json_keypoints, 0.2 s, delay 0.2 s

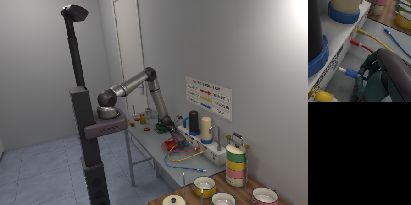R 550 -63 843, 35 1 -94, 1 -100 0, 0, tips 18 38 106, 19 54 108, 7 45 63, -10 43 56, -22 42 51. Base. Camera -213 -1380 1701, 37 87 -32, 91 -41 -9
{"arm": {"points": [508.1, -63.7, 955.6, 549.5, -53.0, 843.0, 549.7, -73.0, 842.9], "thumb": [17.6, 37.9, 105.9], "index": [18.9, 54.1, 107.7], "middle": [6.6, 44.9, 62.6], "ring": [-10.4, 42.5, 56.0], "little": [-21.8, 41.6, 51.1]}, "base": [0.0, 0.0, 0.000]}

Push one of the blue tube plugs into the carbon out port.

{"arm": {"points": [513.1, -63.3, 957.3, 551.4, -53.5, 843.5, 551.3, -73.5, 843.5], "thumb": [21.7, 63.2, 86.0], "index": [24.8, 29.9, 87.7], "middle": [6.6, 45.0, 62.6], "ring": [-10.6, 42.9, 55.8], "little": [-21.1, 40.7, 51.9]}, "base": [0.1, 0.0, 0.000]}
